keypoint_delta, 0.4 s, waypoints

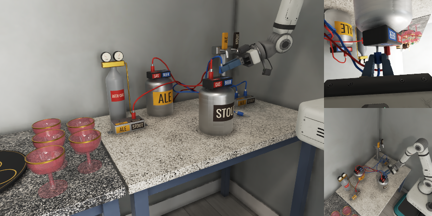R 231 130 869, -92 40 -1, 1 0 -100, 15. Camera 375, -1 31 95, 100 4 0

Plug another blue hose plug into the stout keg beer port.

R498526500504507486504506517
